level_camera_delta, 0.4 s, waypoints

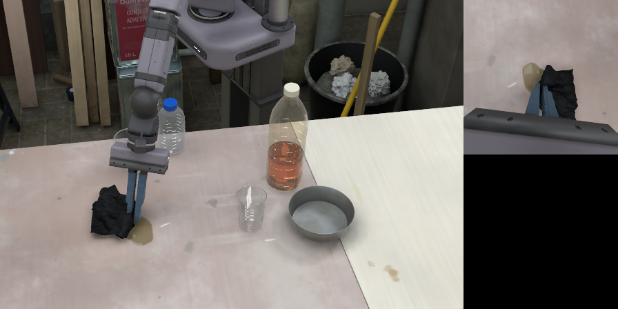R -205 1340 1233, -12 89 -44, -99 -7 14, 7. Camera 2216, 1 68 73, 100 -2 0

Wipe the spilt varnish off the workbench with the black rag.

R500504440501500499501
